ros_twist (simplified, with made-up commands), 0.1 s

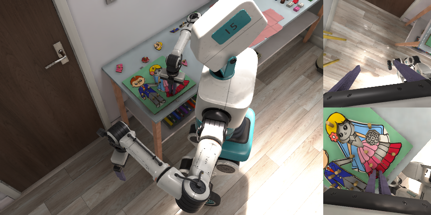R 314 -157 31, 0 0 -100, -100 5 0, 10. L 349 405 267, 0 0 -100, 0 -100 0, 128. Base. Camera 84 754 1304, 17 -52 -84, -96 -28 -2

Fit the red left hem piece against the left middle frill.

right_twist: {linear: {x: 0.000, y: 0.000, z: 0.000}, angular: {x: 0.00, y: 0.00, z: 0.00}}
right_gripper: {position: 0.027}
left_twist: {linear: {x: 0.000, y: 0.000, z: 0.000}, angular: {x: 0.00, y: 0.00, z: 0.00}}
left_gripper: {position: 0.128}
cmd_vel: {linear: {x: 0.000, y: 0.000}, angular: {z: 0.00}}
